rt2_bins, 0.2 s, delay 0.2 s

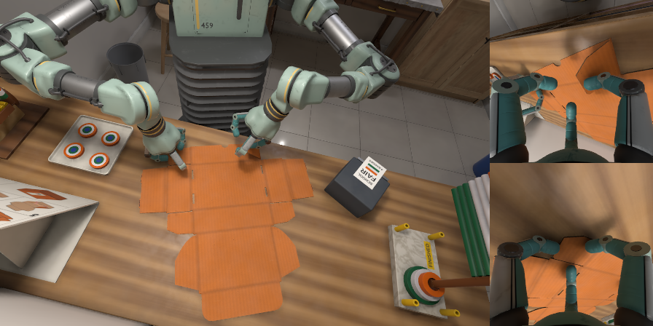R 445 -164 5, 0 20 -98, 1 98 20, 44, tips 0 -28 132, 27 15 133, -27 15 133. L 446 25 54, 0 -44 -90, 0 90 -44, 45, tips 0 29 134, 27 -16 133, -27 -16 133. Base. Camera 819 -81 633, -47 16 -87, 14 98 11

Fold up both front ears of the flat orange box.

0 128 128 128 128 128 128 172 128 126 129 128 128 128 128 128 128 128 124 121 110 128 128 169 128 128 128 128 128 128 128 128 128 128 128 128
